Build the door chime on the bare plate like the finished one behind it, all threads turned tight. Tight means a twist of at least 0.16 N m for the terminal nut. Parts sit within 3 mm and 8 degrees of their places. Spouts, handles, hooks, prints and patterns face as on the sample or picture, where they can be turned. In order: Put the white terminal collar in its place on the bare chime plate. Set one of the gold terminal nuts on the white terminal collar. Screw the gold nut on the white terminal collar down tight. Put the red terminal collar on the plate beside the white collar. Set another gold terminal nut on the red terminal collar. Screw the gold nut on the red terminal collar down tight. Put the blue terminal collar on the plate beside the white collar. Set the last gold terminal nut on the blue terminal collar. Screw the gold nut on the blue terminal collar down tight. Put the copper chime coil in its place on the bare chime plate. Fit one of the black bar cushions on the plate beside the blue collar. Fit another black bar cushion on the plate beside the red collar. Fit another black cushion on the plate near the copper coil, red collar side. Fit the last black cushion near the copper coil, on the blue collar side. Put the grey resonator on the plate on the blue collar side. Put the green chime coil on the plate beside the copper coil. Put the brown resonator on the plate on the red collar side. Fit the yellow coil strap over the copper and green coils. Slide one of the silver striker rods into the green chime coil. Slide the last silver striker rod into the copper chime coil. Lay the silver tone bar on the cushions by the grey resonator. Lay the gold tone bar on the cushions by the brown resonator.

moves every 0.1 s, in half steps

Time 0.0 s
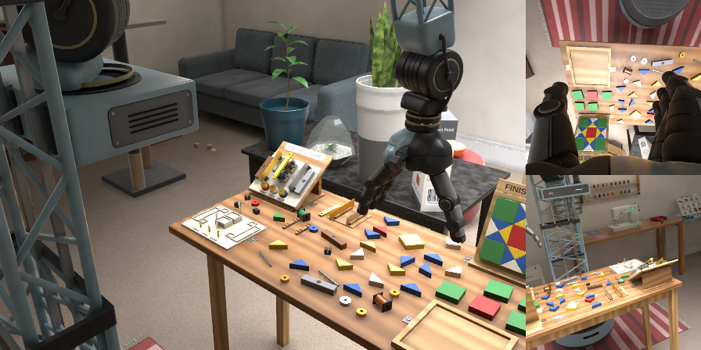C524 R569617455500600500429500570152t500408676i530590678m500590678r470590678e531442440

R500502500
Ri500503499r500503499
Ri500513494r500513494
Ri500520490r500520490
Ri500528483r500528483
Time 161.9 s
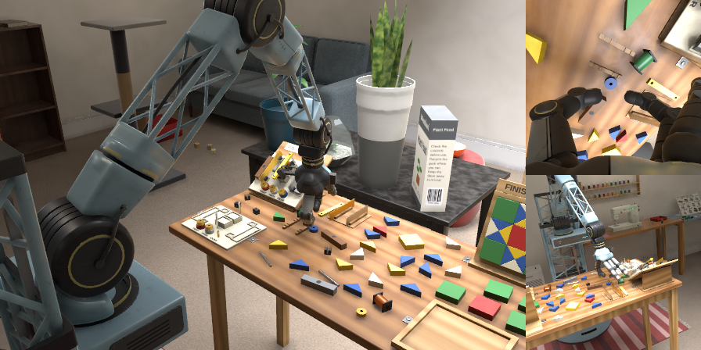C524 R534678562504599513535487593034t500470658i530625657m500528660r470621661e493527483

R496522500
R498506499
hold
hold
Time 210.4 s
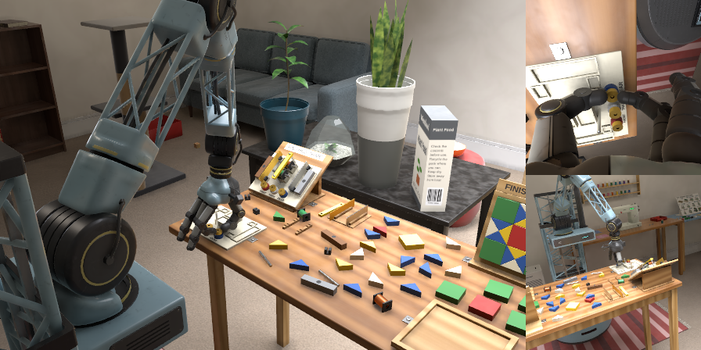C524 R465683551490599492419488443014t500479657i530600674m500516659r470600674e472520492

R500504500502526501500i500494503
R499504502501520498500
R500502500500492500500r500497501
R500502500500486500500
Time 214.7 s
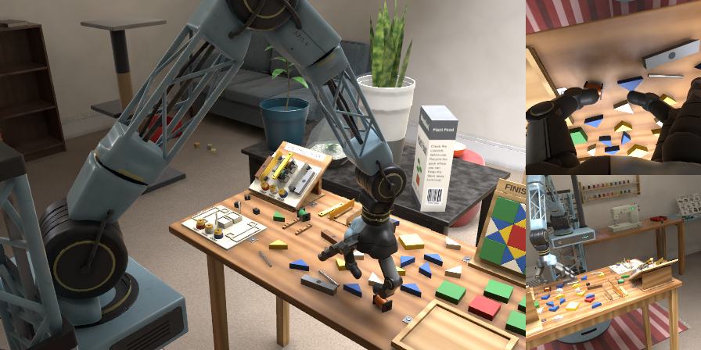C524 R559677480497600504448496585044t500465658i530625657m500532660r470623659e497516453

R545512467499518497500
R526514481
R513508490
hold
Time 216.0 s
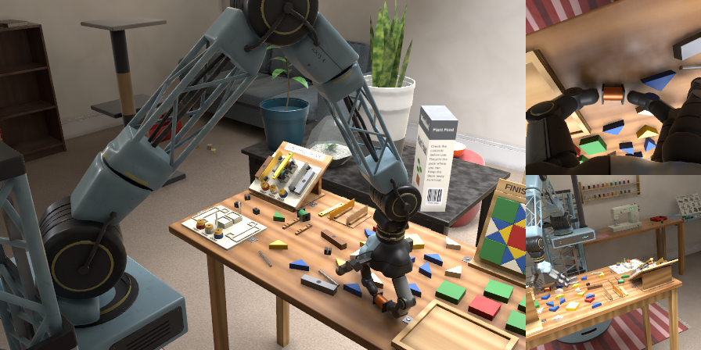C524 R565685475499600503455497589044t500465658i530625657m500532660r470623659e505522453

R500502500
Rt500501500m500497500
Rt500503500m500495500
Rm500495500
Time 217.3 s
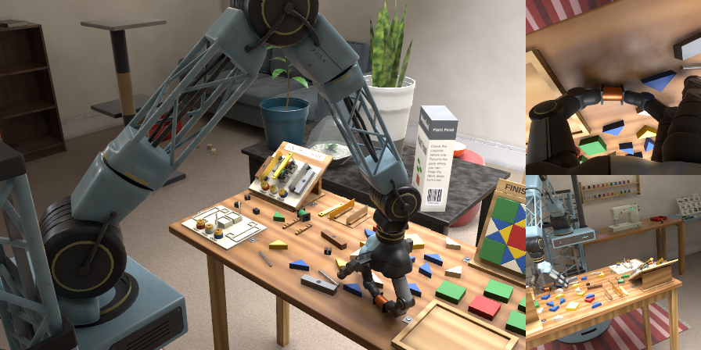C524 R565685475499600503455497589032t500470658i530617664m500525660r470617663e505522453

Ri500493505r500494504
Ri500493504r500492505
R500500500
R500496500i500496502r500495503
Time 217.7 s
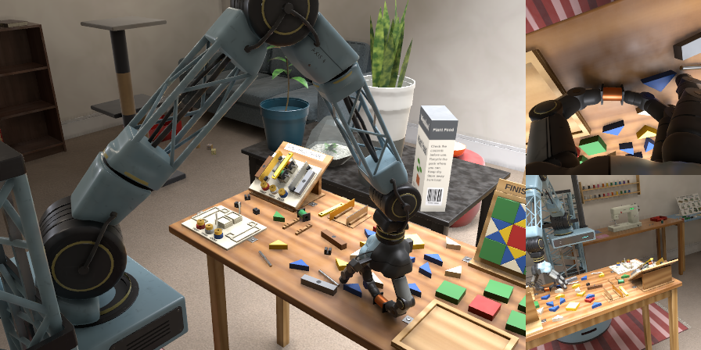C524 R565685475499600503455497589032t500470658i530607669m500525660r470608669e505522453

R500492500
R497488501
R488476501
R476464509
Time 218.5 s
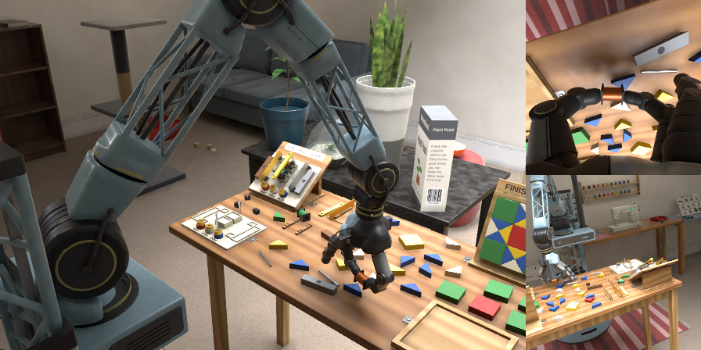C524 R553675486498600503452497588032t500470658i530606670m500525660r470606670e493514457

R419478593500490500500
R418478591500492500500
R420478592499492502500
R418480593499492502500
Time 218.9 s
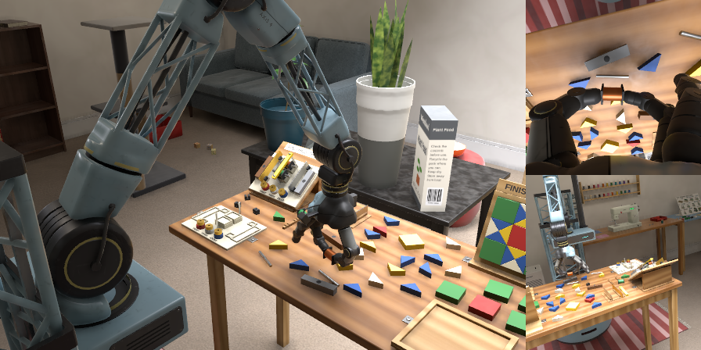C524 R539671502499600503448497585032t500470658i530606670m500525660r470606670e481510465

R420480594500490500500
R418482593502492501500
R419486595502492501500e444486528
R419492595501492503500e447492531
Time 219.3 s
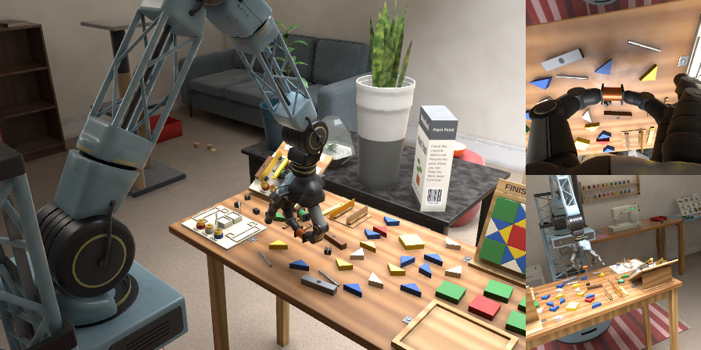C524 R520666523499600503442497582032t500470658i530606670m500525660r470606670e472508472

R419500595500490500500
R418506593500490500500
R419510593502492501500
R417512595502492501500
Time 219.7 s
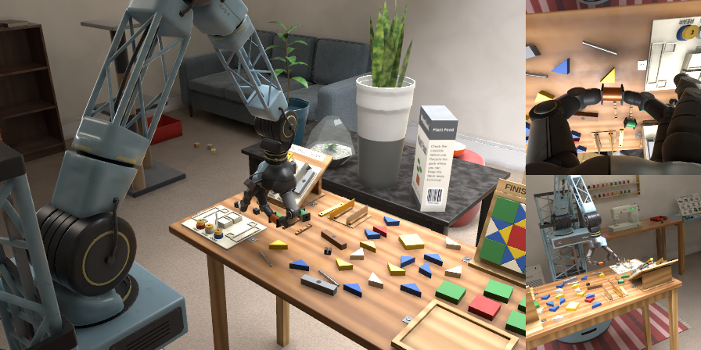C524 R504667542498600502437497578032t500470658i530606670m500525660r470606670e464510481

R420510593502492501500
R417510595500490500500
R420510594500490500500
R418512593500490500500e459516543
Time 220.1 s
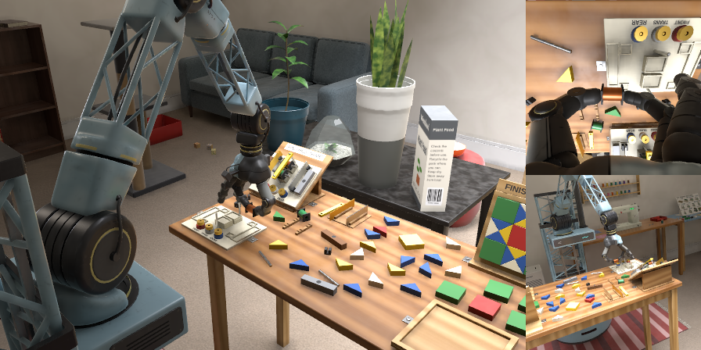C524 R487669561498600502432497574032t500470658i530606670m500525660r470606670e458514491

R425518585502492501500e464518543
R435530574502494501500
R461540544
R486542518502498501500
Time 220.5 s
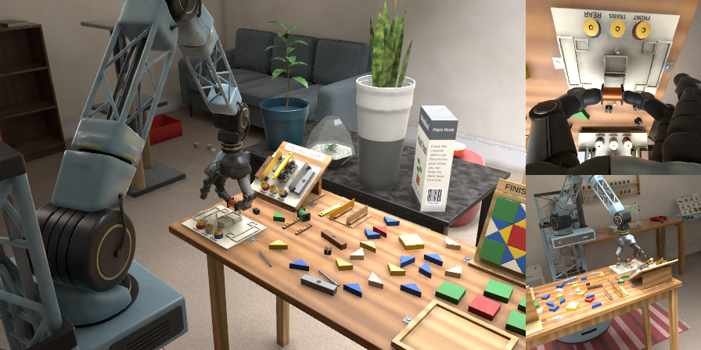C524 R474674576498600502429497571032t500470658i530606670m500525660r470606670e452520502

R500528500
hold
hold
R501502498
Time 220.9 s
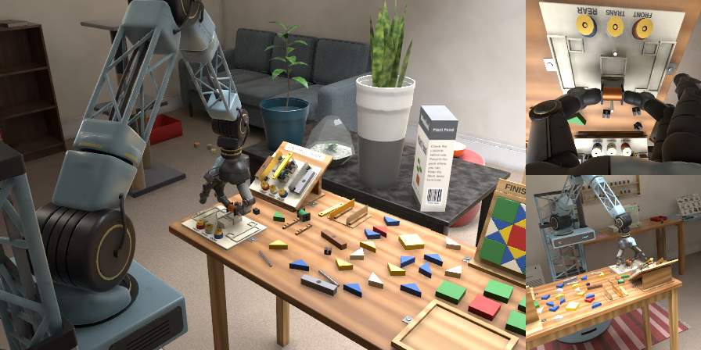C524 R474677576498600502429497570032t500470658i530606670m500525660r470606670e453522503

hold
hold
R498506499499500497500
R498510499
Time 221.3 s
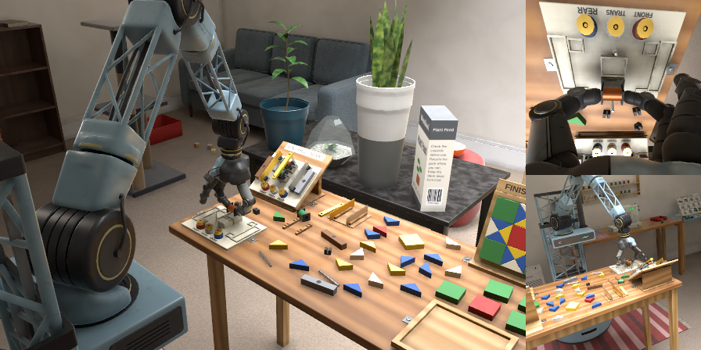C524 R475677576498600502429497570032t500470658i530606670m500525660r470606670e453522504

R496512500499500497500
R500510500
R500510500
R500512500
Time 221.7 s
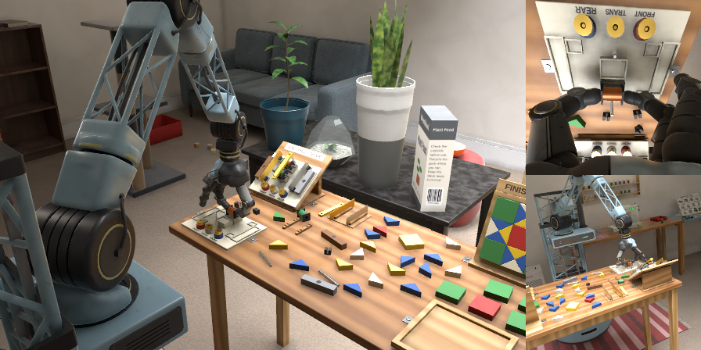C524 R474679576499600502429498570032t500470658i530606670m500525660r470606670e452523505

R500510500
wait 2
Rt500501500m500498500
R500502500t500499500m500499500
Rm500501500
R500502500t500499500
Rt500499500m500501500
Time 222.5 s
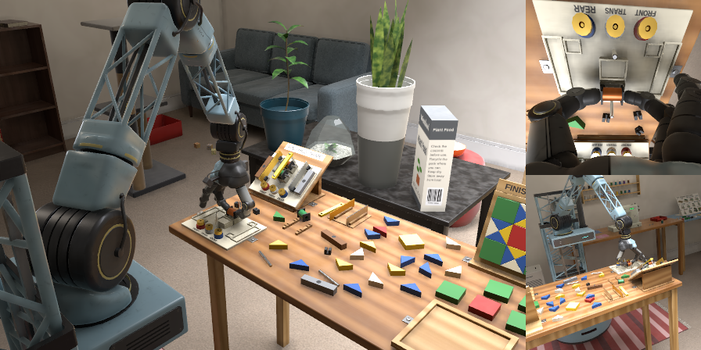C524 R474680576499600502429498570035t500468658i530606670m500526660r470606670e452523505

Rt500498500m500502500
Rt500495500m500504500
Rt500496500
Rt500499500i500509494m500504500r500509494
Ri500513492r500513491
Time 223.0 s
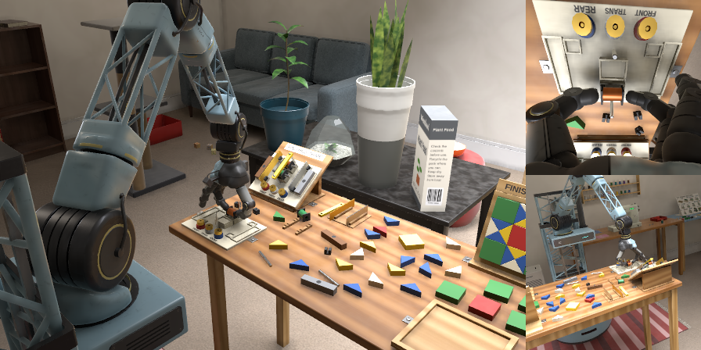C524 R474680576499600502429498570042t500465658i530610668m500531660r470610668e452523505

Ri500514490r500513490
R502492501t500501500i500509493r500510492
R504474502i500505496r500507495
R508448506i500503497
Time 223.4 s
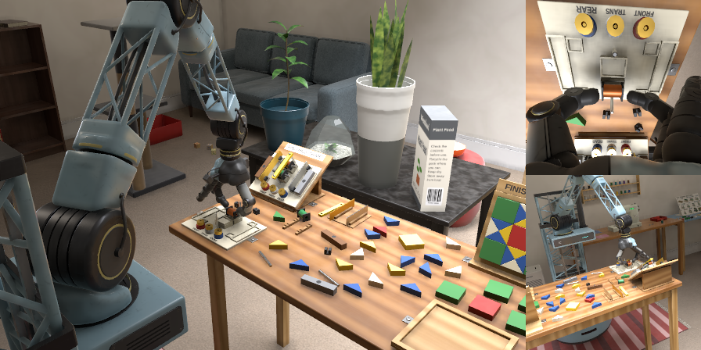C524 R474677576499600502429498570042t500466658i530621660m500532660r470624658e452522504

R513426510498500499500i500505496r500502499
R518418514
R518416514496500498500
R517434512i500501499r500501499
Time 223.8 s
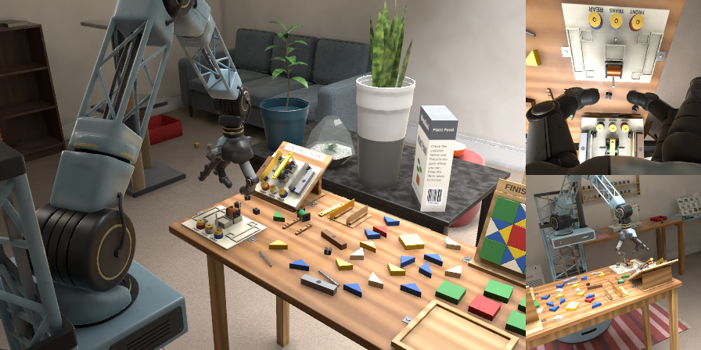C524 R478660579500600501429500570042t500466658i530624658m500532660r470623658e451516498

R513458510
R508484506
hold
hold
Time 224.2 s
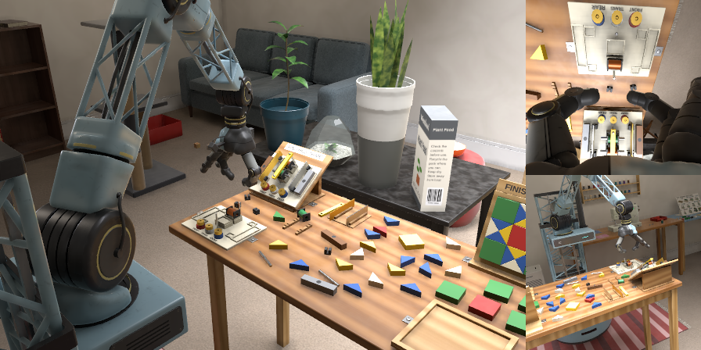C524 R479656580500600500429500570042t500466658i530624657m500532660r470623658e450515496

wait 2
Rt500498503m500502502
Rt500487512m500515512
Rt500467520m500536519
Rt500451516m500544515
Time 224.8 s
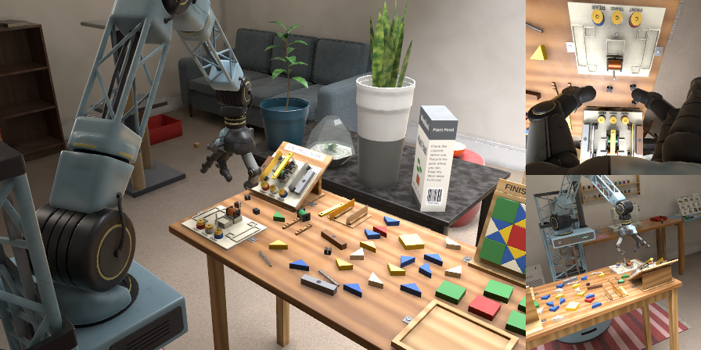C524 R479656580500600500429500570059t500459665i530624657m500542669r470623658e450515496

Rt500456507m500537506
Rm500524499
Rt500487497
Rm500505499
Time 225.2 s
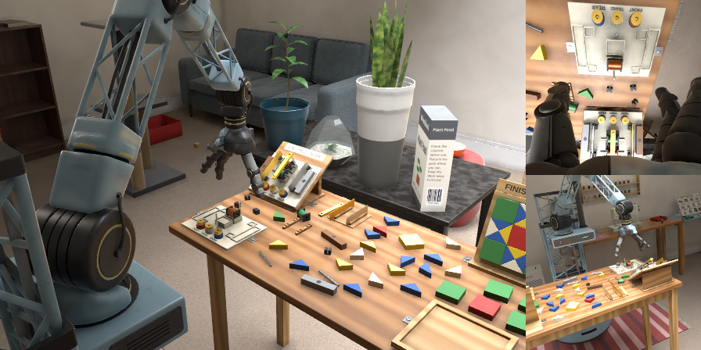C524 R479656580500600500429500570152t500409677i530624657m500589678r470623658e450515496

Rt500498499
R505504504
R511506509500504500500e496500500
R525522518502510501500t500503500m500496500e505512513
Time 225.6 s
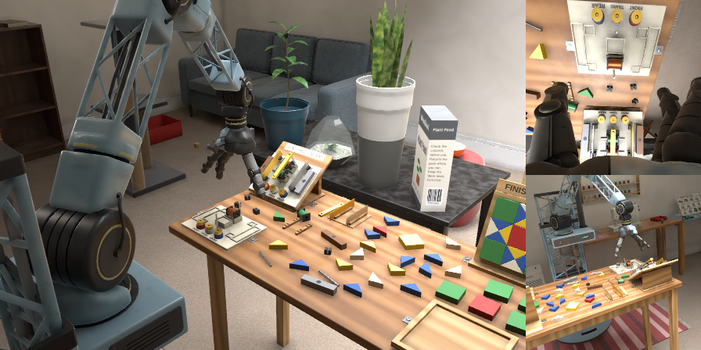C524 R480657581500600500429500571152t500408676i530624657m500591678r470623658e451516497

R536550527503514503500t500507500m500493500e518530530
R547572532503518503500t500509500m500491500e531544540
R546580534503520503500t500510499m500490500
R536566527504516502500t500509499m500490500
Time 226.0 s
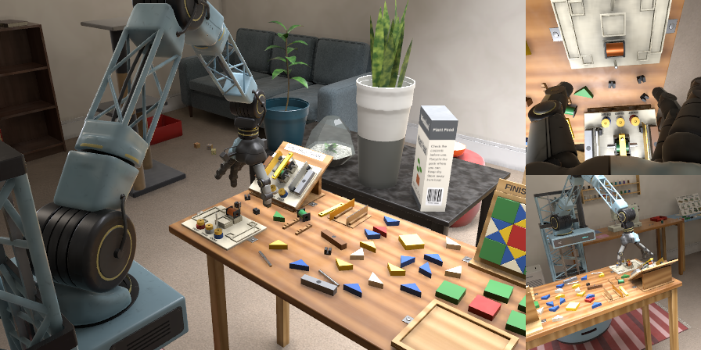C524 R488668587498600501438498579139t500417677i530624657m500580678r470623658e456525505

R523552517t500508499m500490499
R511534509t500507500m500490500
R503516503t500507500m500490500
Rt500507500m500489500
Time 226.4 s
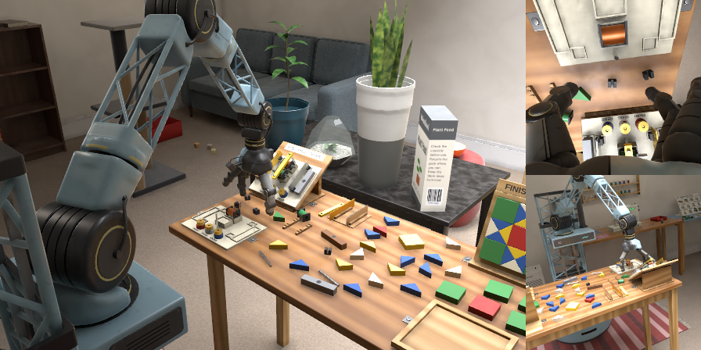C524 R491676589498600502441497581117t500427676i530624657m500567678r470623658e459530510

Rt500507500m500488500
Rt500508500m500489500
Rt500508500m500489500
R500502500t500509500m500489500
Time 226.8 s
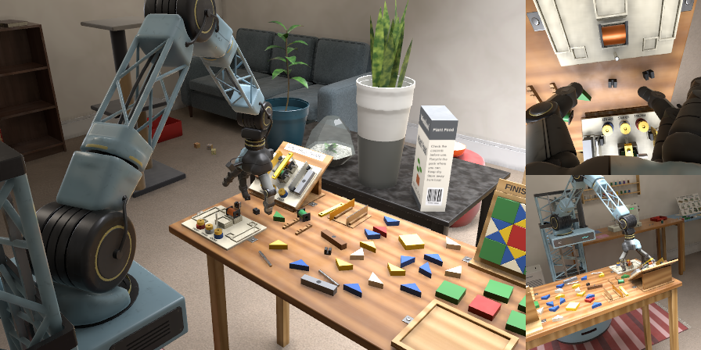C524 R491676589498600503441497581098t500434676i530624657m500555678r470623658e459530509

Rt500509500m500488500
Rt500509500m500488500
Rt500509500m500488500
Rt500509500m500489500
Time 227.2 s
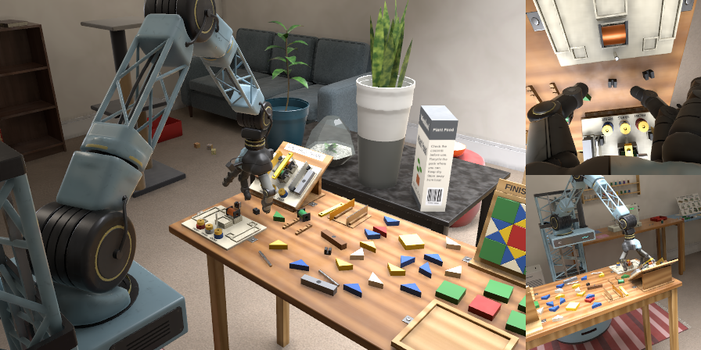C524 R491676589498600503441497581071t500445676i530624657m500539678r470623658e459530509

Rt500509500m500489500
Rt500510500m500488500
Rt500511500m500495500
Rt500512500m500495500
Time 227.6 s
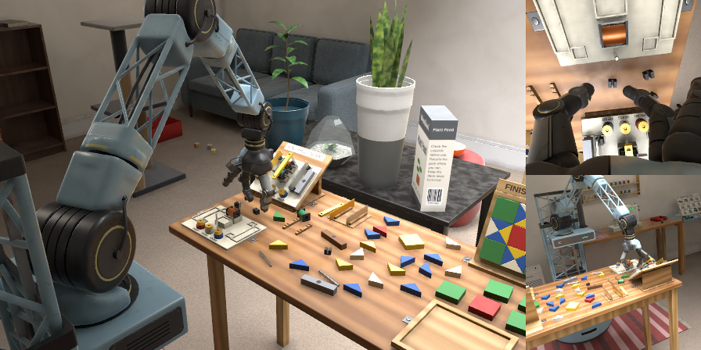C524 R491676589498600503441497581048t500455676i530624657m500526678r470623658e459530509

Rt500512500
Rt500512500
Rt500512499
Rt500503499i500498502m500495499r500500499
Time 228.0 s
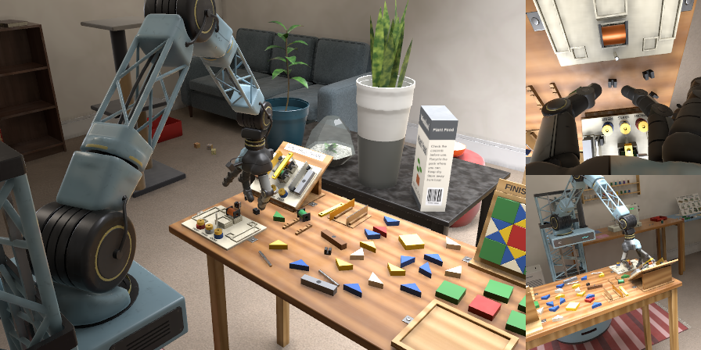C524 R491676589498600503441497581032t500469676i530624657m500524678r470623658e459530509

Rt500502500i500501500m500499500r500501499
Rt500504500r500502498
Rt500503499i500499500m500498499r500503497
Rt500503500i500500499m500501500r500504496
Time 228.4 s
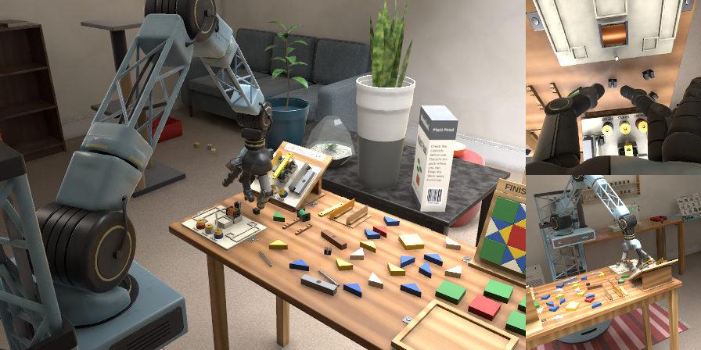C524 R491676589498600503441497581026t500473676i530623658m500522678r470621660e459530509

Ri500502498r500505496
hold
R500504500r500503497
R502518501
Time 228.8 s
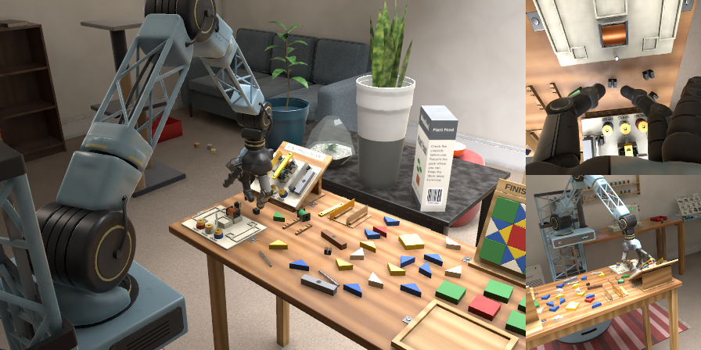C524 R491676589498600503441497581025t500474676i530622659m500523678r470625657e459530509

R502532501500496500500
R503538499
R502532501
R501518498
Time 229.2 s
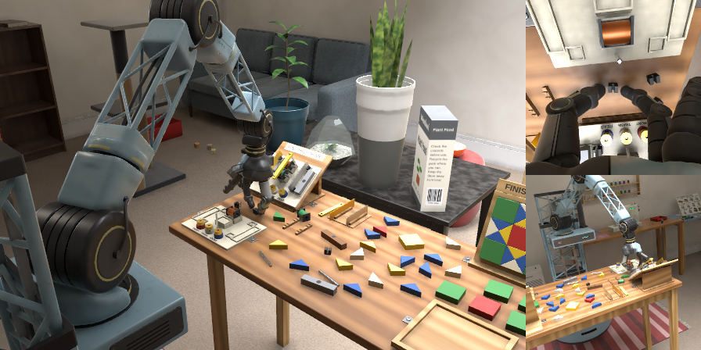C524 R492682589498600503439497580025t500474676i530622659m500523678r470625657e461533512

hold
hold
R500502500
hold
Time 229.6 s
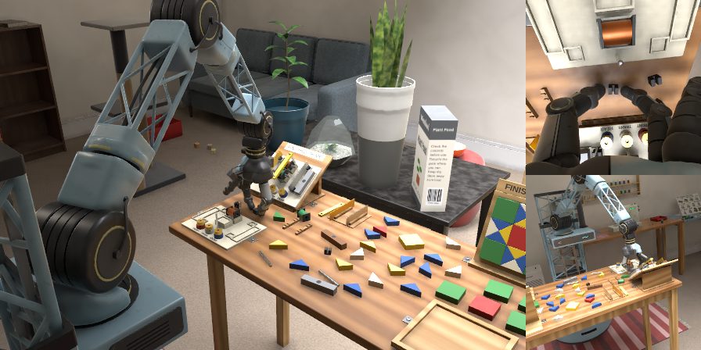C524 R492682589498600503439497580025t500474676i530622659m500523678r470625657e461534512

hold
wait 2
Rt500502500i500502498m500499500
Rt500505500m500495500
Rt500505500
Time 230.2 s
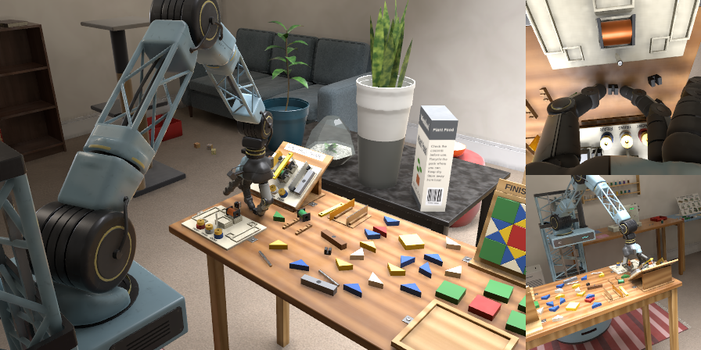C524 R491683589498600503439497580020t500477676i530622660m500520678r470625657e461534512

Rt500505500m500495500
Rt500505500m500495500
R500504500t500501500m500499500
Rt500503499i500502498m500495498r500498502
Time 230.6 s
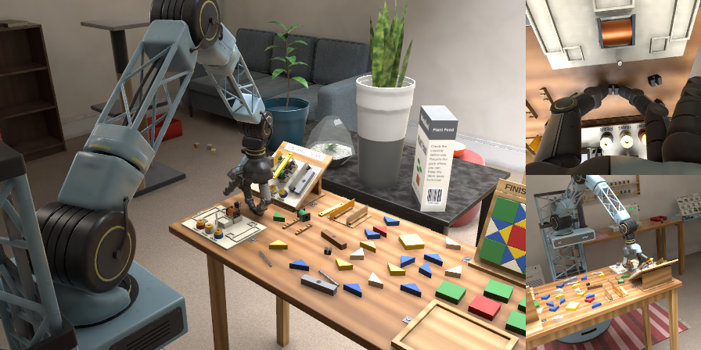C524 R491683589498600503439497580015t500480676i530621660m500518679r470625657e461534512

Rt500503498i500498501m500494497r500493506
Rt500505498i500496503m500493497r500493506
R500504500i500496503m500494498r500492506
Ri500499501r500492506
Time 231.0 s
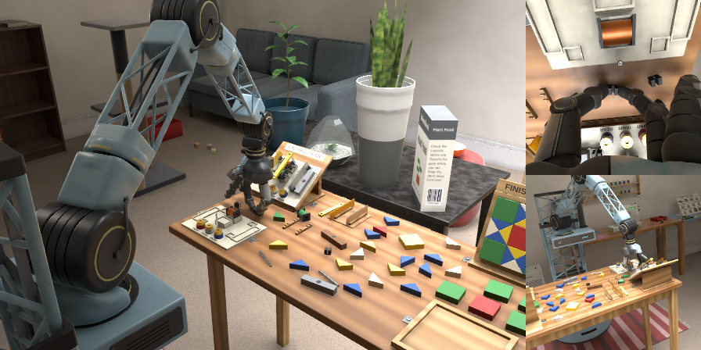C524 R492683589498600503439497580014t500480676i530613666m500517678r470618663e461534512

Ri500501499r500492506
Rr500492505
hold
R500502500i500497502r500496502
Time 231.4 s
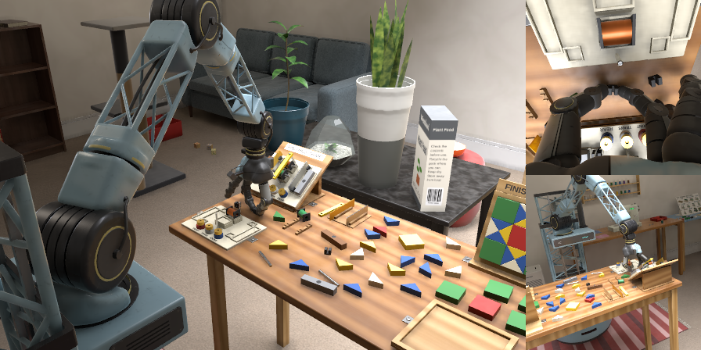C524 R492683589498600503439497580014t500480676i530614666m500517678r470608669e461534512

R500500500
R500496500i500495503r500498501
R501490498
R501478498
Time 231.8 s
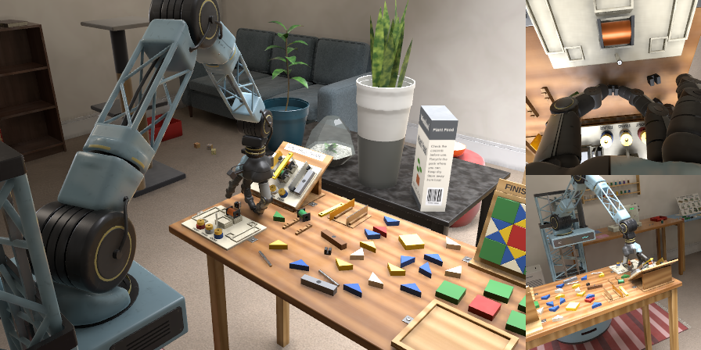C524 R491681589498600503439497580014t500480676i530609669m500517678r470606670e461533512

R497462497t500504499i500496502
R490440487
R482418470
R470424445500496500500
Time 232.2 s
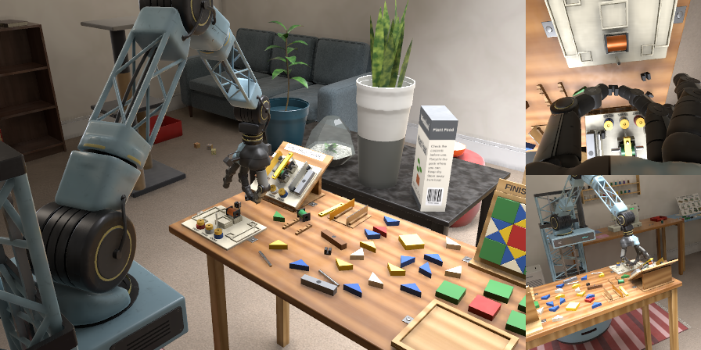C524 R489668585498600503439496579014t500480676i530605671m500517678r470606670e458526506

R456450417500490500500
R446490400500488500500
R446520395499488502500
R448544400497488501500
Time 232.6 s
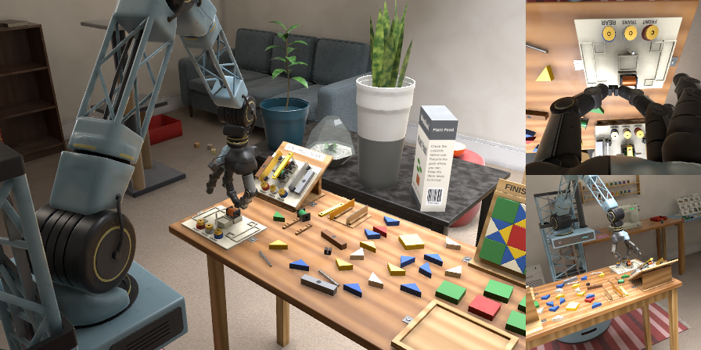C524 R479666566498600504433496574014t500480676i530605671m500517678r470606670e454513493

R455558413497488501500
R464558432e489490491
R483550453
R494534473498498499500
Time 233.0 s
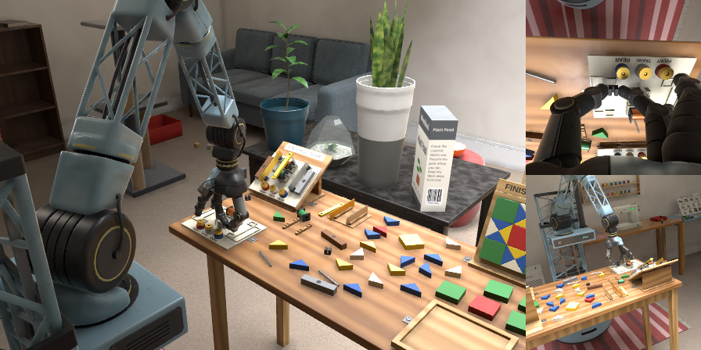C524 R473677553498600503430496571014t500480676i530605671m500517678r470606670e453513492

R500518489
R501506498500500500500
hold
hold
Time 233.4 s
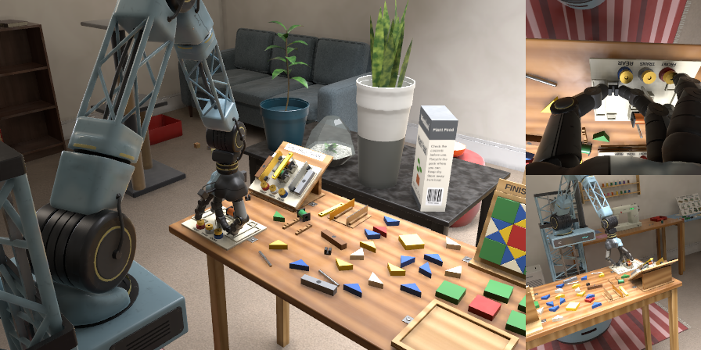C524 R473678552498600503430497571014t500480676i530605671m500517678r470606670e453513493

R500504500500498500500
R499508497
R499510497497498501500
R501510498
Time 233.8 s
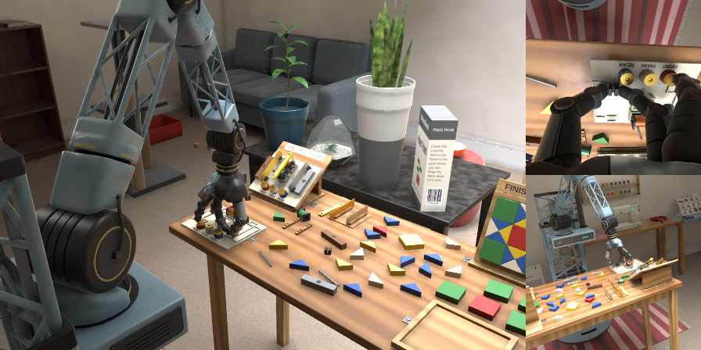C524 R473679552497600502429497570014t500480676i530605671m500517678r470606670e454514493

R500510500500500500500
R500508500
R500506500
hold
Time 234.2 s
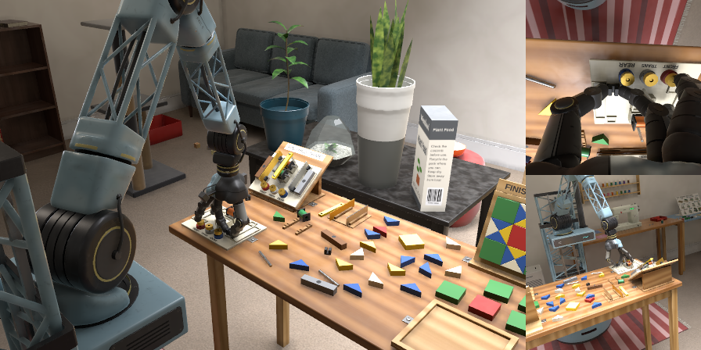C524 R473680552497600502429496570014t500480676i530606670m500517678r470606670e455514493

hold
R500498500
R500492500
R500492500
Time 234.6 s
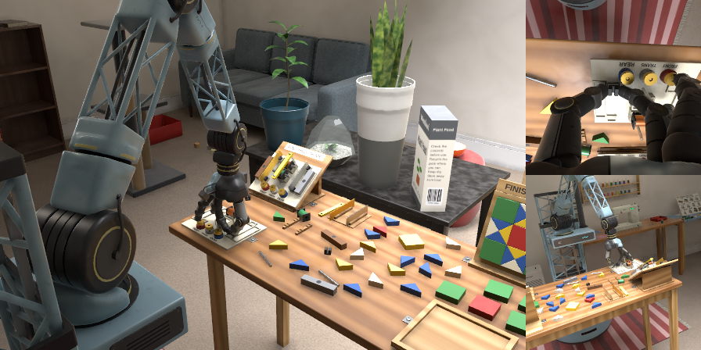C524 R473678552497600502429496570014t500480676i530605671m500517678r470606670e454514493

hold
hold
hold
R497504501497500497500
